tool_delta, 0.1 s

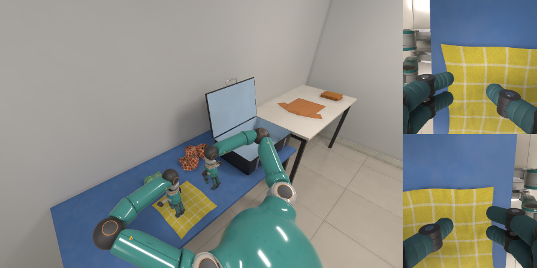R 39 852 750, 0 100 1, 67 1 -74, 34, tips 0 -26 145, 12 25 146, -12 25 146. L -141 851 585, 0 100 1, -67 0 75, 34, tips 0 26 145, 12 -25 147, -12 -25 147. Base. Camera 1011, -1 56 83, 100 1 0

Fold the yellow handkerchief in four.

R487522545500500497501t500500500i500500500m500500500 L498472546500500497499t500500500i500500500m500500500
